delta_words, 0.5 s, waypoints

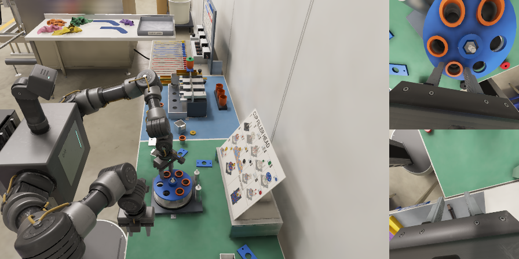R -163 852 468, 0 100 0, 100 0 3, 48. L -105 962 828, 0 100 0, -65 0 -76, 48. Base. Camera 1869, 2 64 77, 100 -3 0

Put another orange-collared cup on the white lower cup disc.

R right 0 L left 4 up 26 away 24 ccw 5 tipright 1 open 14 B500500500
